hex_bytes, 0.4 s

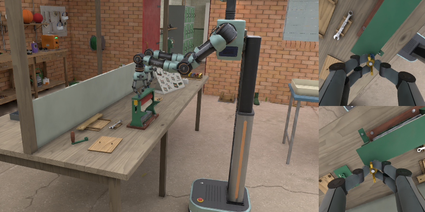R -70 530 2229, 0 100 0, -66 0 -75, 5, tips 0 -12 145, 12 8 146, -12 11 146. L -123 530 1940, 0 100 0, 96 0 27, 4, tips 0 11 144, 12 -12 146, -12 -7 146. Base. Camera 800, 1 31 95, 100 -3 0

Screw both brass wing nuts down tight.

8128087FE804804F54FFF8008008008008008008007EF7ED7EF7F880080A7FDF3DFFF800800800800800800800800800800800800
